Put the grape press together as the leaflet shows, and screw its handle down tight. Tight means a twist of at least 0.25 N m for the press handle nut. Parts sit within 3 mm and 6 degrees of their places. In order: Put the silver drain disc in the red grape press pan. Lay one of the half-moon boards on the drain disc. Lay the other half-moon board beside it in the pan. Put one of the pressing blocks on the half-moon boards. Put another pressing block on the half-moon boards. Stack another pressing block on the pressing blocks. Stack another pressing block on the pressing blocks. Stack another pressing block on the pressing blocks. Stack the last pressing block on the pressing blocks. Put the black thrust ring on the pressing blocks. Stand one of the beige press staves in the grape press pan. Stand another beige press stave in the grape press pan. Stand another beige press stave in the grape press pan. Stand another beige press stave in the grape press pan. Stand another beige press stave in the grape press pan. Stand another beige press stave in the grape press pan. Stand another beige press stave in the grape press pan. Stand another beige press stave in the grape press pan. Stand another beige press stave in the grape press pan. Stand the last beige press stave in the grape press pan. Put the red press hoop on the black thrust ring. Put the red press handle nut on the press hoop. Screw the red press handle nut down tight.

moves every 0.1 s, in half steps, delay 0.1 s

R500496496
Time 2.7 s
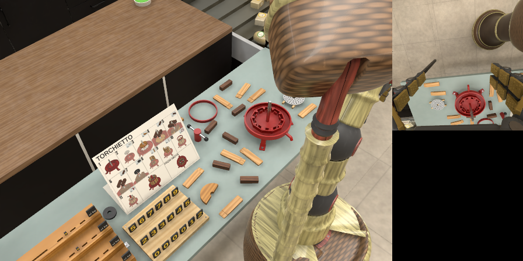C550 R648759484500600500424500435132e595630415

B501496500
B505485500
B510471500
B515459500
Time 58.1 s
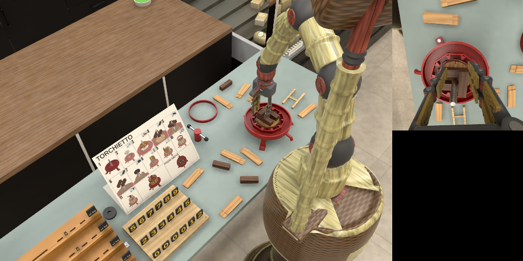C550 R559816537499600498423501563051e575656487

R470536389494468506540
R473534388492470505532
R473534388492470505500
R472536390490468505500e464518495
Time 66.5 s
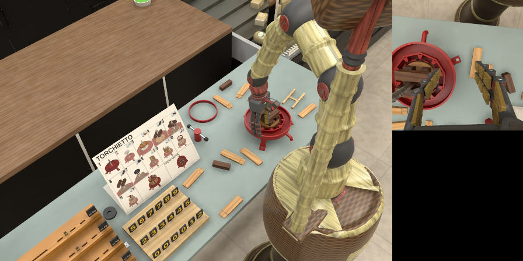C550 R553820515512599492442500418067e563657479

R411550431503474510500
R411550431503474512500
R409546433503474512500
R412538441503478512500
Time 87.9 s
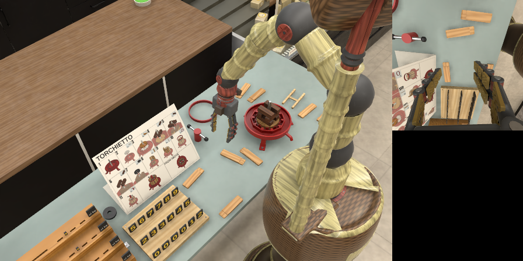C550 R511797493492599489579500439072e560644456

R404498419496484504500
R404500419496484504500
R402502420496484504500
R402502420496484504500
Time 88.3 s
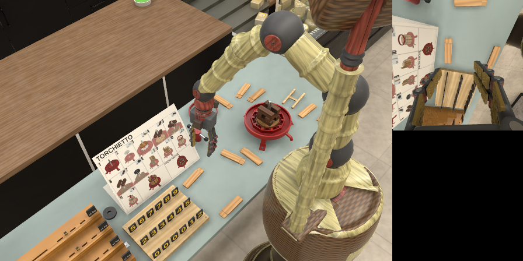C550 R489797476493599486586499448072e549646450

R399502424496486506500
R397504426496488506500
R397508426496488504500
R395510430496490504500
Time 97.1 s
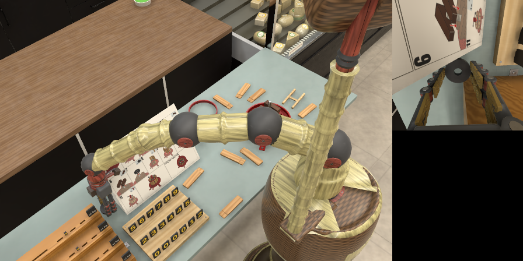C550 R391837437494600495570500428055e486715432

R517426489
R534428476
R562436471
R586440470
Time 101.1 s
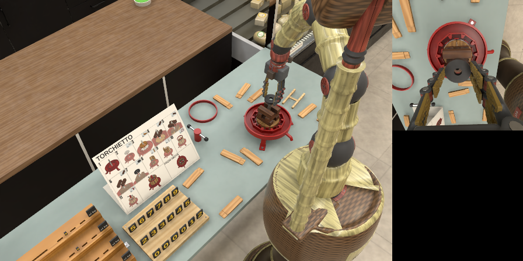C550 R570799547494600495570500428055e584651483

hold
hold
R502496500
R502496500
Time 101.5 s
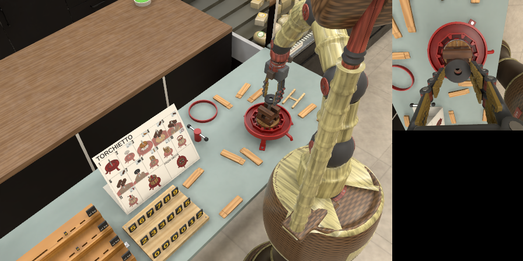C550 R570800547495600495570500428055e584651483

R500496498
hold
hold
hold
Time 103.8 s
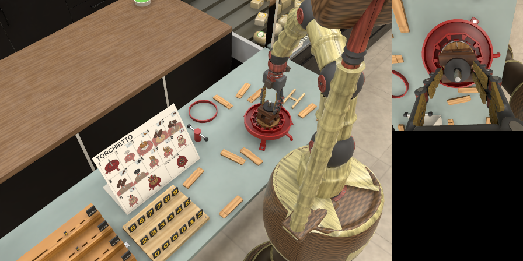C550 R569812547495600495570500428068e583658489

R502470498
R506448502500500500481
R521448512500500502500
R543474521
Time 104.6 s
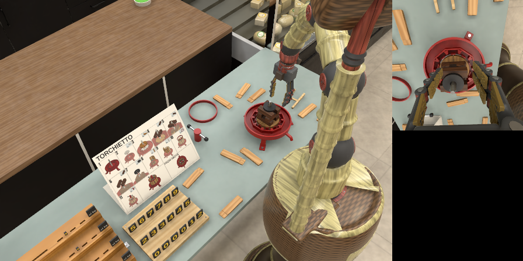C550 R583809555494600493569500427068e591659493

R603560546
R601560546502502500500
R597560547500502500500
R595562549500500500500
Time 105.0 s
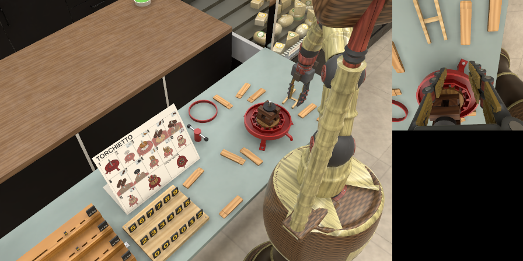C550 R606822566491599492567500426048e603672504

R589558549500500500500
R579550542500500500500
R560534531502500500500
R539522517
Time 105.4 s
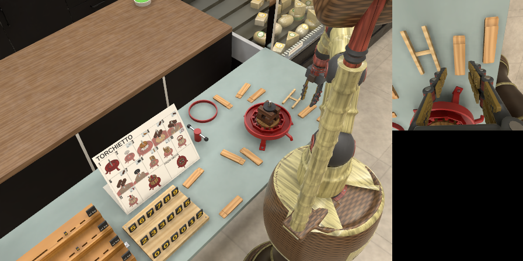C550 R625835576490599490567500426049e615689514

R517508507
R504500498
hold
hold
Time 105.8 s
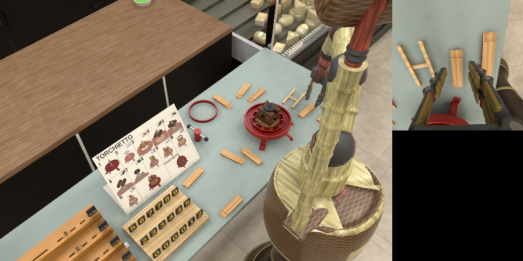C550 R630839579490599491567500426049e618693515

hold
hold
R500496498
R500496498
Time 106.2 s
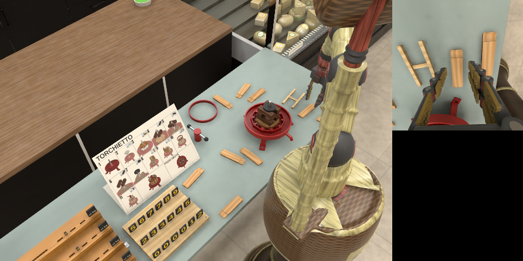C550 R630839579490599491567500426049e618693515

hold
R500496498
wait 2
R500514500500502500500
R502530502
R500538498
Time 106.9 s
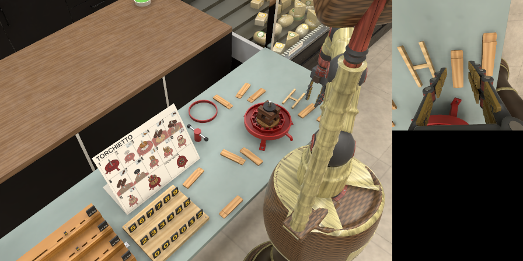C550 R630840579490599491567500425049e618694516

R498534498500500500473
R496528496
R498520496
R498508494
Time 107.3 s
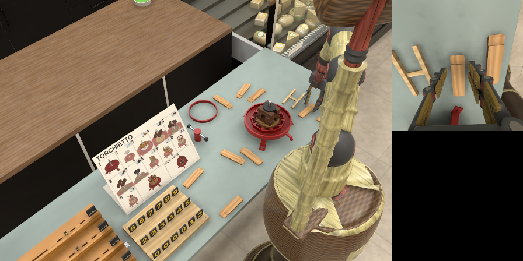C550 R630848580490599490566500425049e619701518

hold
hold
hold
R492472501504504496500
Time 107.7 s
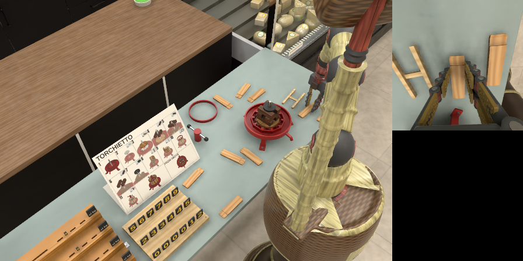C550 R630850579490599491566500425032e619702518

R481446507511510489500
R463438515518514477500
R446450518523518468500
R440456524525520464500
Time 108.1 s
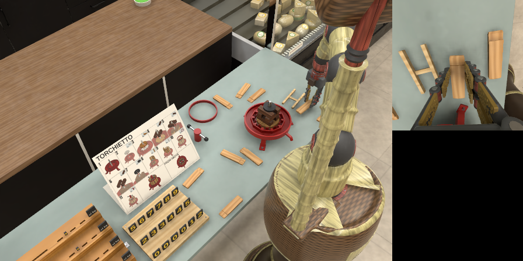C550 R626842581498600498562500421031e613692515

R440460526525520464500
R442464526523518464500
R442468526521518461500
R440468526523518460500
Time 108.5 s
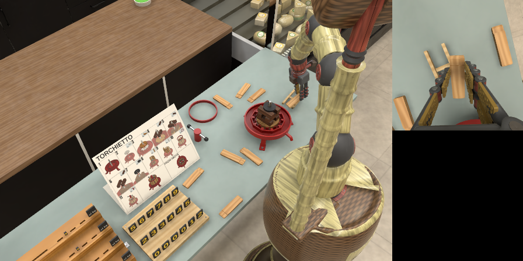C550 R613834587525596514550499413031e595686511

R426470525526520448500
R408472523529522436500
R408480517527520436500
R425488508522514444500
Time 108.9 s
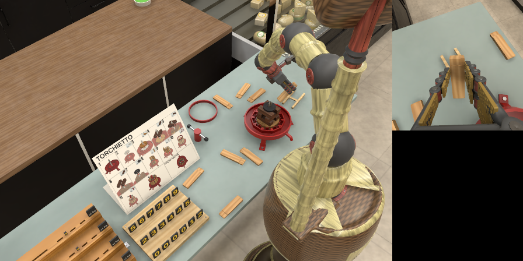C550 R598828593560577523537499407031e572697509

R442496500518512449500
R450498496515512455500
R456502495513510461500
R460506495511510465500
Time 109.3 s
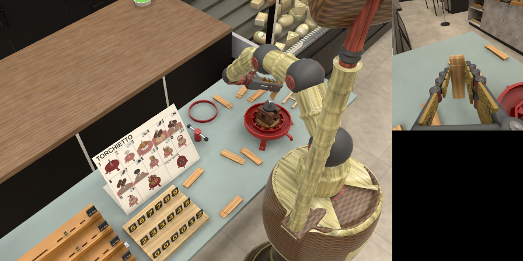C550 R583827595586546524527499404031e554719511

R464510495509510467500
R466512495506508470500
R474518494506508474500
R484522493503506482500
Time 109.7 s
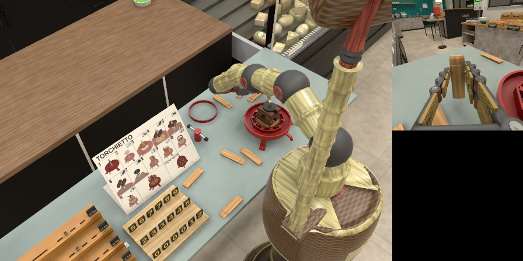C550 R575829596595523520520500402031e545742513

R496522494501502490500e503594486
R500516494
hold
hold
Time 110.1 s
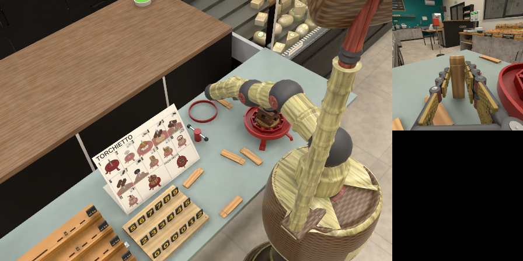C550 R572834595597514518518500402031e545759510

hold
hold
R502498496500500500515
hold
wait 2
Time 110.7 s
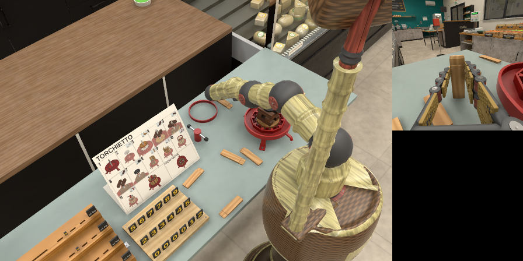C550 R572834595597514518518500402031e545759510

hold
hold
R500494496
R481492493
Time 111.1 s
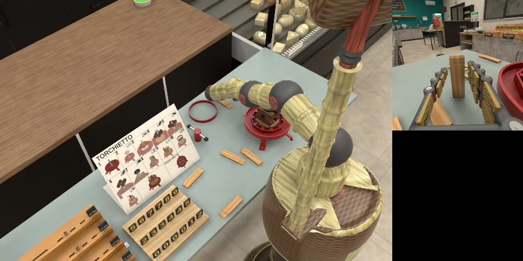C550 R573835595597514518518500402046e545759511

R457486489500502502484
R455468489499514516500e479490506
R469448492497530534500
R490436495498546548500e515428545
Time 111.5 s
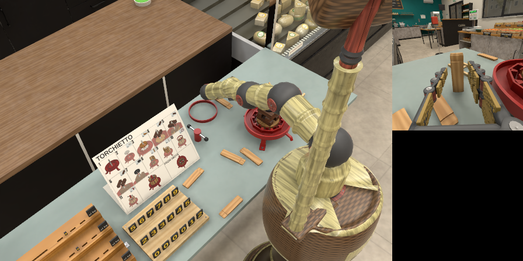C550 R566833594597518514514500401046e541758510

R509440493502556556500e538430551
R519444491508560559500
R521448494514562557500
R523460492518564554500
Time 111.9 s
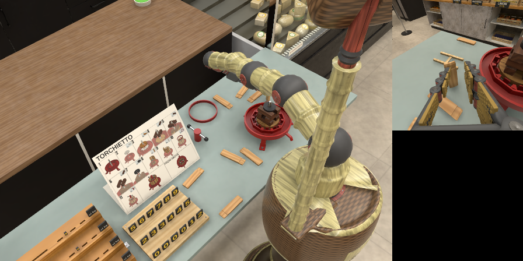C550 R565820593579557478472501404030e552734521

R525466494524564550500
R526472496531564546500
R528478498535562543500
R528486504539562539500
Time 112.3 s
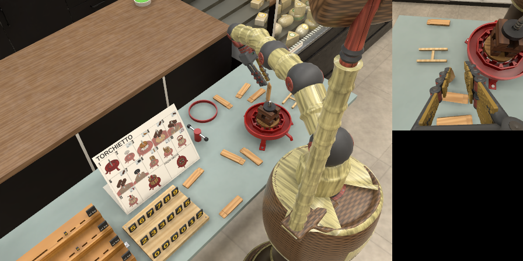C550 R570815593545582464437501423030e565719522

R525496508543562535500
R523506508544560529500
R521510508545556521500
R517510507537544515500
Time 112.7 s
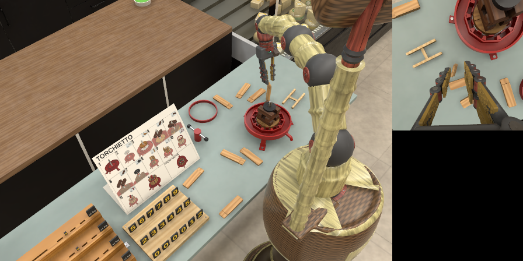C550 R575815595509598480409500458030e581700514

R512506505525530508500
R506504502514516503500
Re503488508
hold
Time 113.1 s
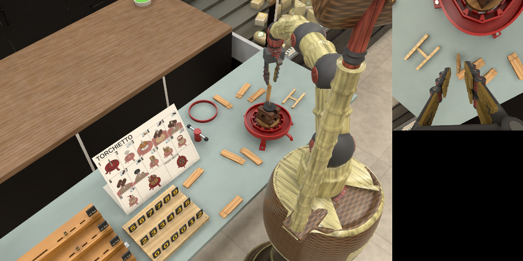C550 R578817596500600499402500481030e586693507

hold
hold
hold
R500494494
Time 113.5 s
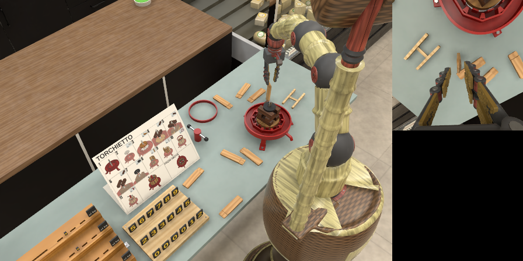C550 R578817597500600500402500482030e586692507

hold
R500496494
hold
R500496496
hold
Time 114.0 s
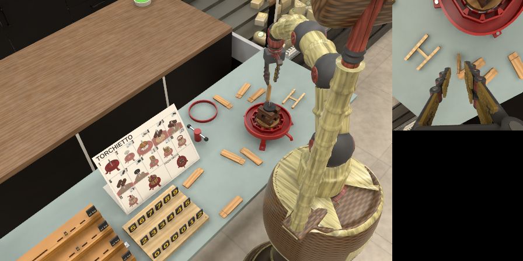C550 R578817596500600500402500481030e586692507

R498502498
R496518496502502500500
R496534496502504502470
R498536496
R500526498
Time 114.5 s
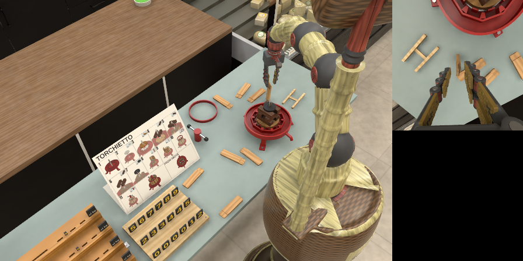C550 R577822596500600500401500483030e586694508

R500512496
hold
hold
hold
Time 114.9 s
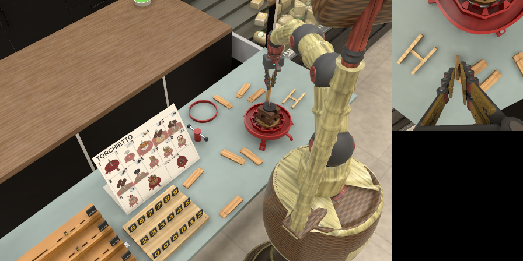C550 R577826596499600500401499483008e586696509

hold
hold
hold
R500496498
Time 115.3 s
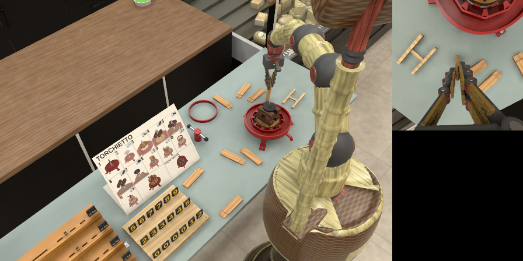C550 R577826596499600500401499483007e586696509

hold
R498496498
hold
hold
R496470496
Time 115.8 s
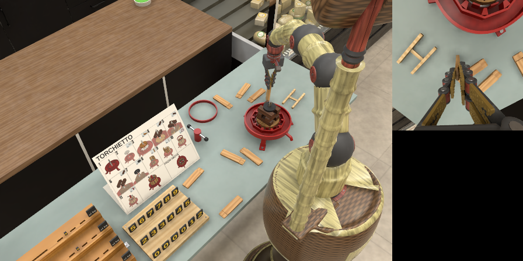C550 R577826596499600500401499483007e586697509

R489444491
R466422473506504500500
R442422447510508501500
R427426428518508501500
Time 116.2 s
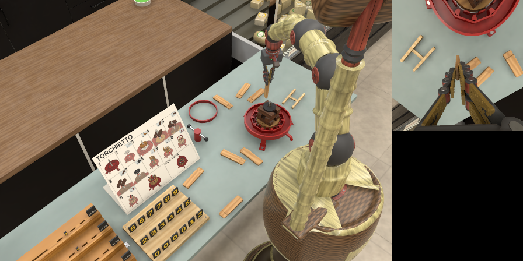C550 R572815593499600504401499485007e584689505

R426434416520504504500
R431442409508500503500
R435448405494498502500
R446468398484496499500
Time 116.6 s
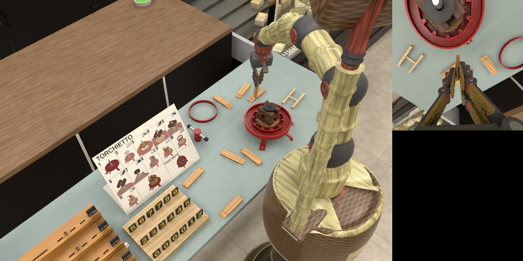C550 R557801575498599514401500488007e579672485

R462488389480496498500
R488508391482498499500
R509518402488500499500
R518522425492500499500
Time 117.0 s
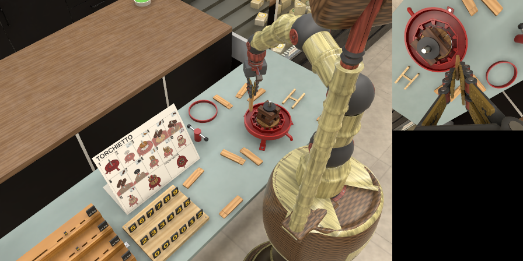C550 R550800553499600503401500486007e576664475

R513516455
R508508479
hold
hold
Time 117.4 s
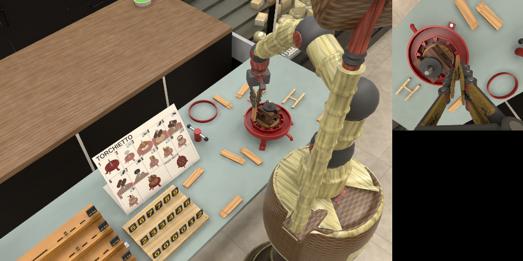C550 R552804544499600501401500486007e577663471

hold
hold
hold
hold
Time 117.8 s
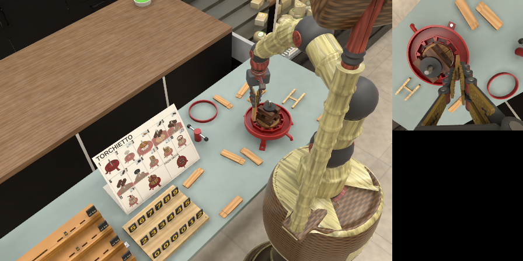C550 R552804544499600501401500486007e577663471

hold
hold
R506502500498502500500
R510506501
R508508501
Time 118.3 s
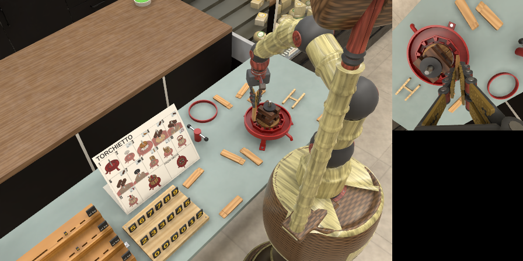C550 R553804545500600500401500486007e577663471

R504508498
R502512498
R500514498
hold
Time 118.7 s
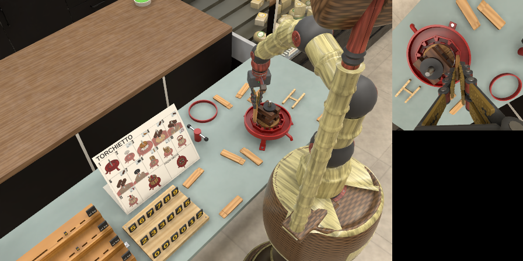C550 R554807545499600500401499486007e577665473

R502500498
hold
hold
R500508498
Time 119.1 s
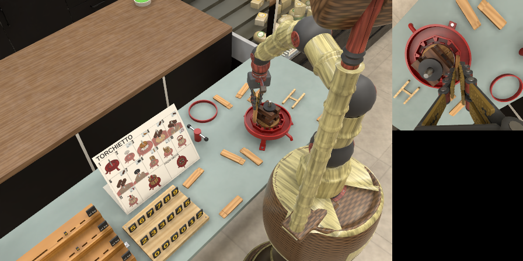C550 R554808545499600500401499486007e577665474

R500520498500500500511
R500516498
R502504498
hold
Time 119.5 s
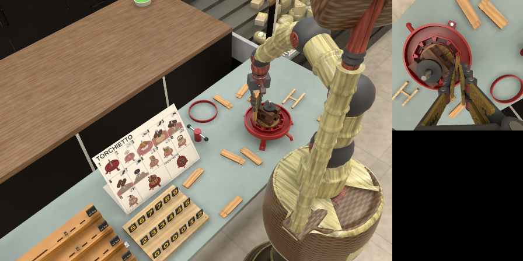C550 R554811545499600500401499486011e577667475

hold
hold
hold
hold
R500476496
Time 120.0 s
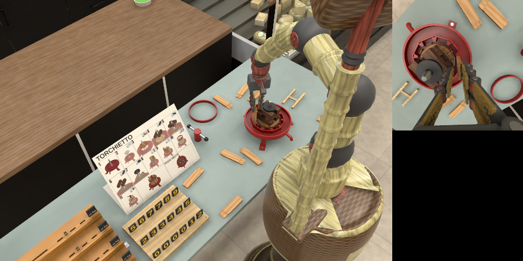C550 R554811545499600500401499486018e577667475

R498452498500500500530
R484440503502498500500
R463450507502496500500
R431480517506492500500
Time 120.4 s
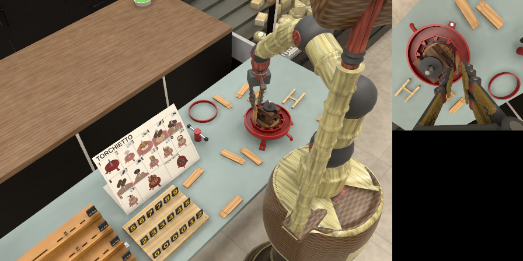C550 R552804546499600500401499486018e577663472

R404512529508490501500
R393538532508492501500
R395550530510494503500
R404558529510494503500
